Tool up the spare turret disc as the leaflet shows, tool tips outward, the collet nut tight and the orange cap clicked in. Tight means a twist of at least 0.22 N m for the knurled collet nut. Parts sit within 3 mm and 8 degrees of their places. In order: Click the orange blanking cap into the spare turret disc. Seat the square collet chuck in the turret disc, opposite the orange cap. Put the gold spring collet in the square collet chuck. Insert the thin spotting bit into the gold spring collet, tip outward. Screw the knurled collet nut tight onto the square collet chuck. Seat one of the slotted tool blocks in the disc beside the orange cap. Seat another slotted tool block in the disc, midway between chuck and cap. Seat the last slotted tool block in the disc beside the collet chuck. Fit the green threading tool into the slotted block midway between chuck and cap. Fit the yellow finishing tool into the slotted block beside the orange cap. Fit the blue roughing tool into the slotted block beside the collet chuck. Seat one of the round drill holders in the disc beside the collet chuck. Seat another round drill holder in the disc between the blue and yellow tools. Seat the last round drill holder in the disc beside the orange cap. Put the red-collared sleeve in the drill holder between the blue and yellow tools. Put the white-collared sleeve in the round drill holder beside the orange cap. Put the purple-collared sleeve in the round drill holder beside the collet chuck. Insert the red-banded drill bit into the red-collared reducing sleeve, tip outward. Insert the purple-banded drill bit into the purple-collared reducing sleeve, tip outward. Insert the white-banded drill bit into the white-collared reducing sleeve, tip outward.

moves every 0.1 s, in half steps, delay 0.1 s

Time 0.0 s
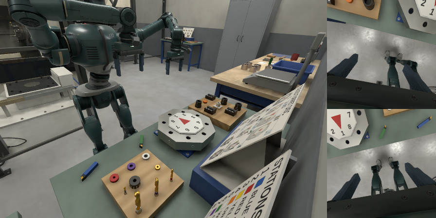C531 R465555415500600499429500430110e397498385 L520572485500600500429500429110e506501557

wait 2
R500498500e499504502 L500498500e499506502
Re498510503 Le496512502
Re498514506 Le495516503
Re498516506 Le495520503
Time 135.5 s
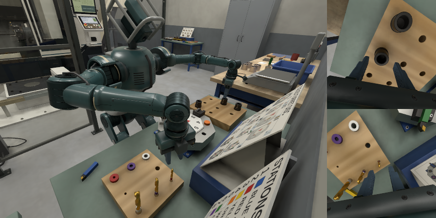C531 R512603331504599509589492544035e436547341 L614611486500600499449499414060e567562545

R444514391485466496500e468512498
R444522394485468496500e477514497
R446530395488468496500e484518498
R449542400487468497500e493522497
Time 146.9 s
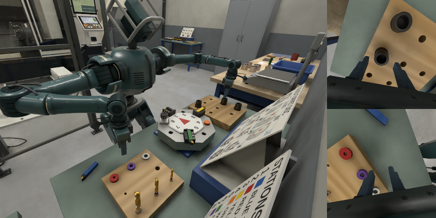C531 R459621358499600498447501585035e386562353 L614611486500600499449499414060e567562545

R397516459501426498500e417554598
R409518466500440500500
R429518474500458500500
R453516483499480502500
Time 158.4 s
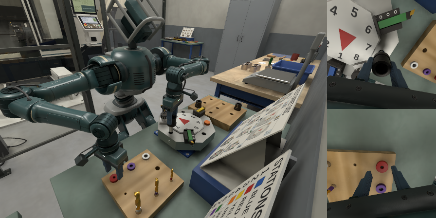C531 R460624334499600499413500550048e388561352 L515602390500600500450501414040e553554454

L500520500
L500528500
L500536500
L500534500
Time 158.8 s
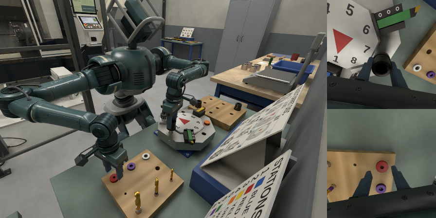C531 R460624334499600499413500550048e388561352 L515608390500600501449501414040e553556454

L500524500
L500514500
L500506500
L500502500
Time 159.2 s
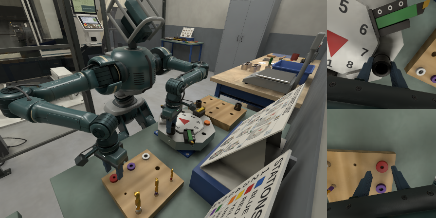C531 R460624334499600499413500550048e388561352 L515613390500600501449501414040e553560454

hold
hold
L500502500500500500514
hold
hold
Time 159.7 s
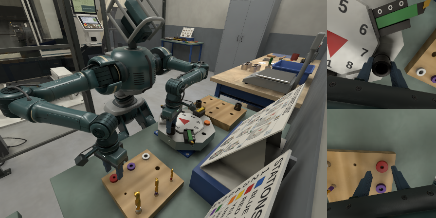C531 R460624334499600499413500550048e388561352 L515613390500600500449501414044e553560454

hold
hold
hold
L500488500
L500468500
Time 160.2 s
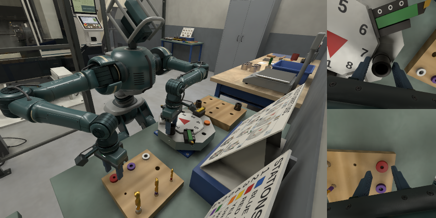C531 R460624334499600499413500550048e388561352 L515613390500600501449501414054e553560454

L505452507
L510444516
L526454538e529472534
L545474569e553482562
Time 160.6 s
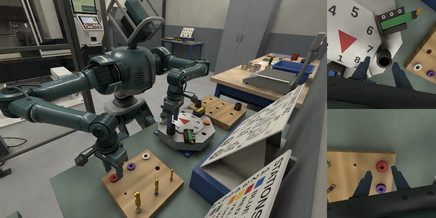C531 R460624334499600499413500550048e388561352 L516603393500600500449500414054e555556455

L560494594
L567506605
L568510608
L569512609
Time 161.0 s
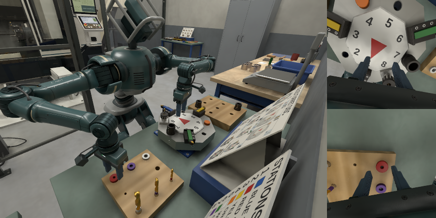C531 R460624334500600499413500550048e388561352 L529602413501600500449500414054e567555473

L569512609
L569512609e529508631
L569512609e517504636
L569512609
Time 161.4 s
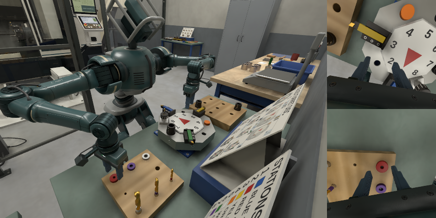C531 R460624334500600499413500550048e388561352 L545604440500600500449500414054e576558508

L569512609
L569512609
L564512600
L553514584
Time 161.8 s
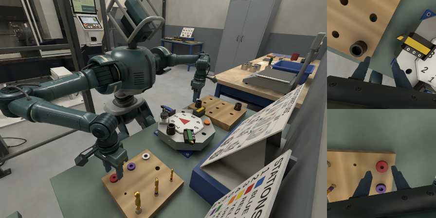C531 R460624334500600499413500550048e388561352 L557607460500600500449500414054e573560530

L538514561
L524514540
L514514521
L507512511
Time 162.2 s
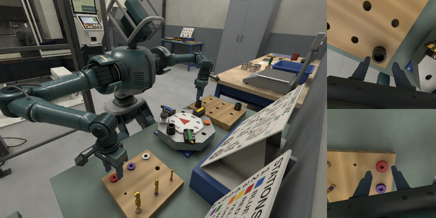C531 R460624334500600499413500550048e388561352 L564610472500600500449500414054e566561546

L502508504
hold
hold
hold
L501514498
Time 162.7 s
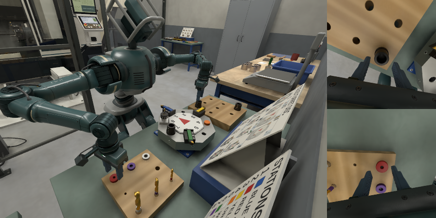C531 R460624334499600499413500550048e388561352 L565611473500600500449500414054e566562548

L501530498498498499500
L500540500
L500540500
L500532500
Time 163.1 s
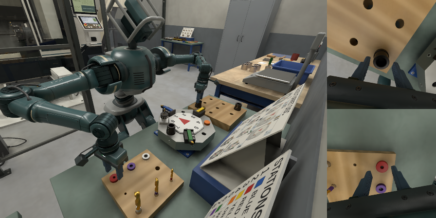C531 R460624334499600499413500550048e388561352 L565616473501600500450500413054e565563548

L500522500
L500512500
L500508500
hold
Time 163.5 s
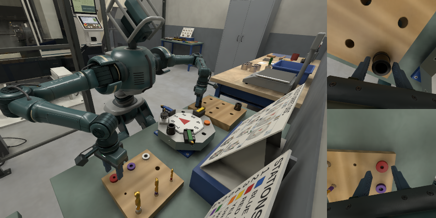C531 R460624334499600499413500550048e388561352 L565622473501600500450500413054e565565548

hold
hold
L500500500500500500460
L500500500500500500460
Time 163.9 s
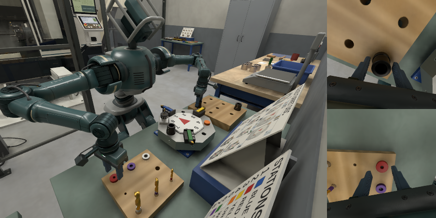C531 R460624334499600499413500550048e388561352 L565622473501600500450500413052e565565548

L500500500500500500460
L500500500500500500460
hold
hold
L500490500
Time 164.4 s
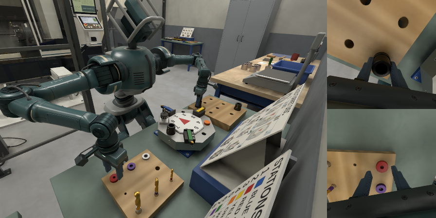C531 R460624334499600499413500550048e388561352 L565622473501600500450500413040e565565548

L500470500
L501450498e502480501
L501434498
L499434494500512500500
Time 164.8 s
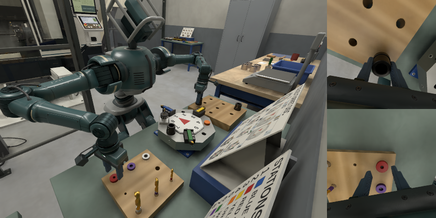C531 R460624334499600499413500550048e388561352 L565615473501600500450500413041e565563548

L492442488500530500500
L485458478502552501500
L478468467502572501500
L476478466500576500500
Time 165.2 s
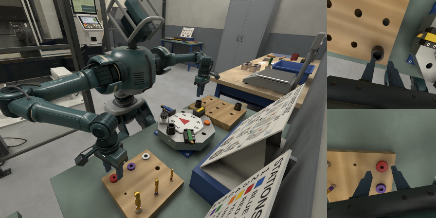C531 R460624334499600499413500550048e388561352 L563604469501600500428500431025e567560545

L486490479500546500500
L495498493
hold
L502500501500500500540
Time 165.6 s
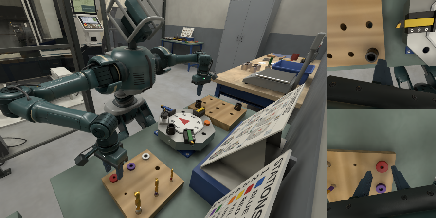C531 R460624334499600499413500550048e388561352 L560601465500600500411500454000e570559539

L505504507500492500540
L509508515500478500540
L511516519500460500540
L512522520500444500540
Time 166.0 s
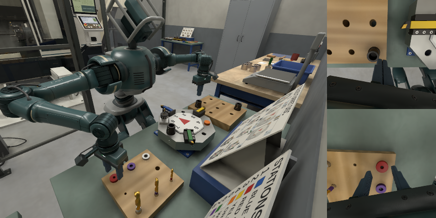C531 R460624334499600499413500550048e388561352 L562603467500600500417500445005e569560541

L511526519500440500540
L509524517498448499536
L510522516500466500500
L507520513500482500500
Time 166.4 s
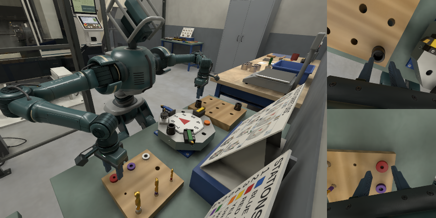C531 R460624334499600499413500550048e388561352 L564608471501600500445500417041e567561546

L505516509
L502510504500498500500
L502506501
hold
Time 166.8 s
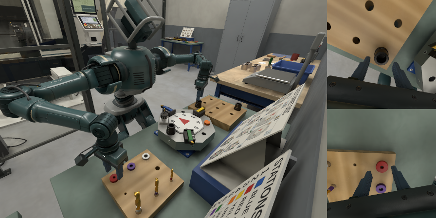C531 R460624334499600499413500550048e388561352 L565611473501600500450500414055e565562548

hold
hold
L500514500
L500530500
L500540500
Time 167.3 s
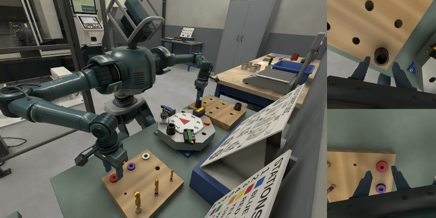C531 R460624334499600499413500550048e388561352 L565612473501600500450500414055e565563548

L500540500
L500532500
L500520500
L500512500
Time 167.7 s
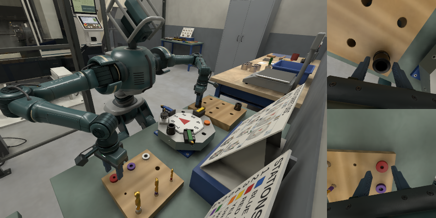C531 R460624334499600499413500550048e388561352 L565620473501600500450500414055e565565548

L500508500
hold
hold
hold
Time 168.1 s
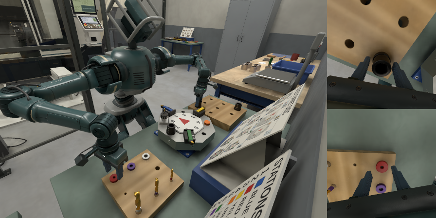C531 R460624334499600499413500550048e388561352 L565622473501600500450500414055e565566548

L500500500500500500460
L500500500500500500460
L500500500500500500460
L500500500500500500460
L500500500500500500490
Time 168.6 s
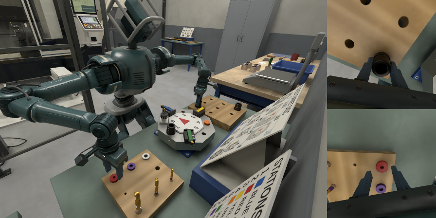C531 R460624334499600499413500550048e388561352 L565622473501600500450500414040e565566548

L500500500500500500490
L500490500500500500490
L500470500
L500450500
L500436500e503474500
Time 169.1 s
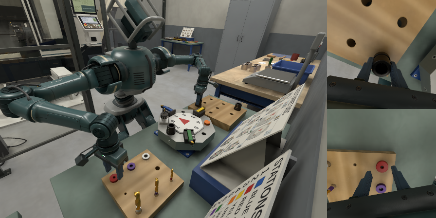C531 R460624334499600499413500550048e388561352 L565618473501600500449500414040e565565548

L498434496500512500500e503476493
L493440487500530500500e509486482
L486452476500552500500e514488470
L479462465500572500500e520490462
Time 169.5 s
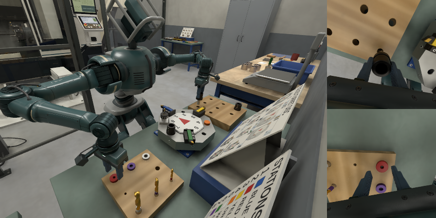C531 R460624334499600499413500550048e388561352 L564606471500600500437500422040e566561547

L473472460500584500500e521488455
L470480458500586500500
L467484458500588500500
L465488457500588500500
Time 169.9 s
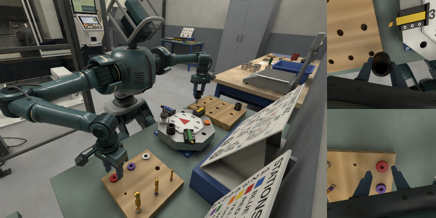C531 R460624334499600499413500550048e388561352 L558600463500600500404500474040e571559537

L464490458500588500500
L463492460500588500500
L462492462498588499500
L460494460498588499500e508496442
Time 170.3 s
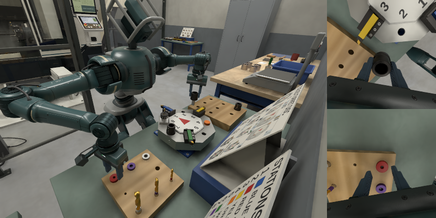C531 R460624334499600499413500550048e388561352 L550599454501600500408501539040e574559525

L460494460500588500500e507492444
L460494463500586500500
L461496466500576500500
L461498469500562500500
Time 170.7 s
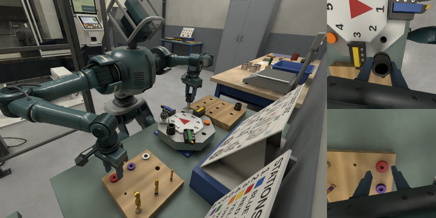C531 R460624334499600499413500550048e388561352 L542598445501600500450501587040e576558512

L466500473500544500500
L472504480499522502500
L482508488
L489508494
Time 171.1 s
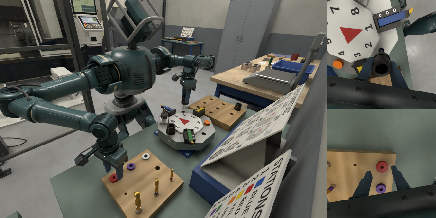C531 R460624334499600499413500550048e388561352 L535599440500600500475501597040e576559502

L497504498
hold
hold
hold
L500506500501500498500
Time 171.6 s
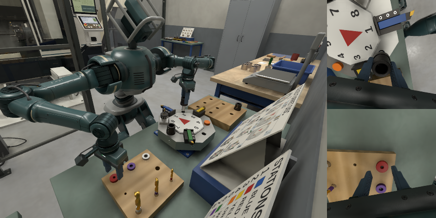C531 R460624334499600499413500550048e388561352 L535600439500600500475501597040e576560501

L502514501
L500518500
L500520500
L499530502
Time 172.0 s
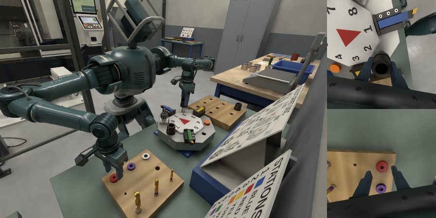C531 R460624334499600499413500550048e388561352 L535604439501600500475500597040e576561501

L500538500
L500532500
L500524500
L500514500
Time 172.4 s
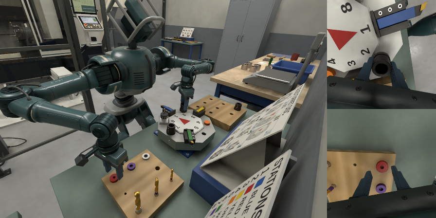C531 R460624334499600499413500550048e388561352 L535611439501600500475500597040e576565501

L500506500
L500500500
hold
hold
L500502500500500500514
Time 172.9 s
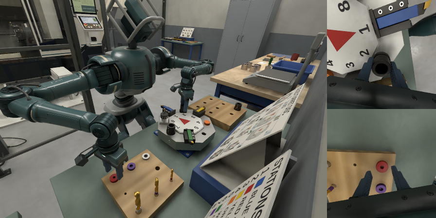C531 R460624334499600499413500550048e388561352 L535613439501600500475500597040e575567502

hold
hold
hold
L499490502
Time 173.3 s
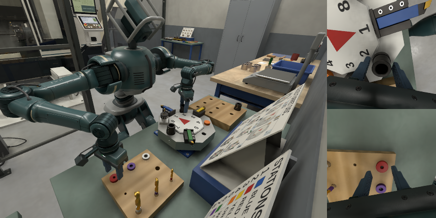C531 R460624334499600499413500550048e388561352 L535613439501600500475500597054e575567502

L500470500
L504454501500498500500
L513446503
L538452510500492500500
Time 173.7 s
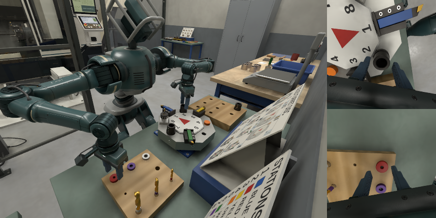C531 R460624334499600499413500550048e388561352 L536606440501600500474500597054e576564502

L569470519500484500500e505482555
L596490528500478500500e499490571
L610504532500474500500
L615510533500472500500
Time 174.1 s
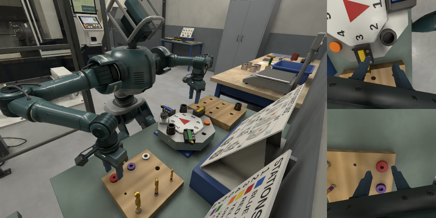C531 R460624334499600499413500550048e388560351 L552601444500600500462500592054e576560512

L616510531501472498500
L617510532501472498500
L616510534500472497500
L615510533498470499500
